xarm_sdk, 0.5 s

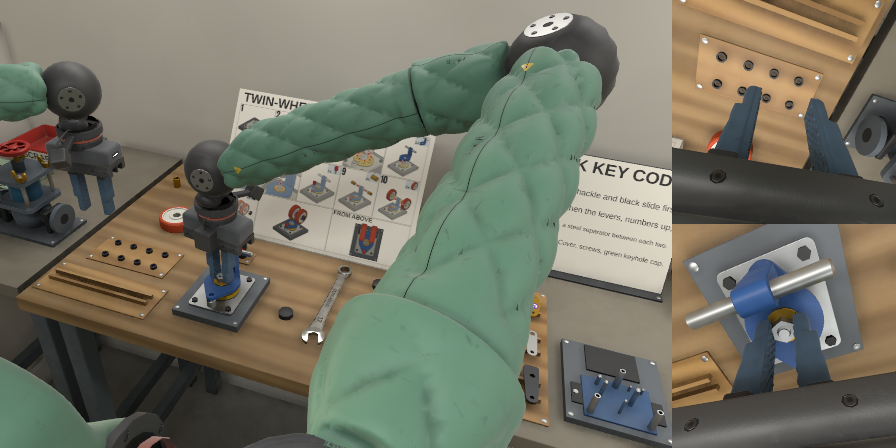R 672 -29 59, 0 0 -100, -36 -93 0, 16. L 727 204 142, -1 0 -100, 14 99 0, 36. Base. Camera -45 -251 665, 83 3 -56, 8 -100 6
right.set_servo_cartesian([671.6, -29.1, 58.6, -179.8, -0.1, -21.1])
right.set_gripper_position(125)
left.set_servo_cartesian([726.6, 204.2, 142.2, -179.8, -0.3, 172.0])
left.set_gripper_position(280)
base.move(0.0, 0.0, 0.0)

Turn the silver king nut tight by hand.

right.set_servo_cartesian([670.6, -29.7, 58.2, -180.1, -0.1, -77.6])
right.set_gripper_position(71)
left.set_servo_cartesian([726.6, 204.1, 142.3, -179.9, -0.2, 172.0])
